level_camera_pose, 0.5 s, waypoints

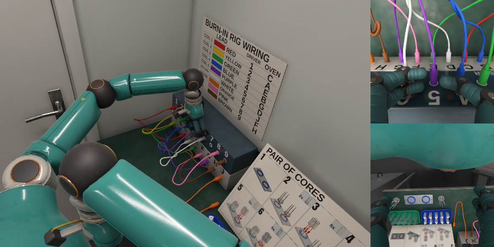R -107 514 231, 0 100 0, -52 0 85, 126, tips 0 -75 146, 12 74 147, -12 74 147. L 74 692 785, 9 99 6, -46 -1 89, 19, tips 0 19 130, 12 -16 131, -12 -19 131. Base. Camera 840, 4 64 76, 100 -6 0
R473628308500600500448500585126t500500500i500500500m500500500 L518673446509599506454499589019t500500500i500500500m500500500 B500500500

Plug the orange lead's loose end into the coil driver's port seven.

L520662425509599506454499589016t500497499m500503499
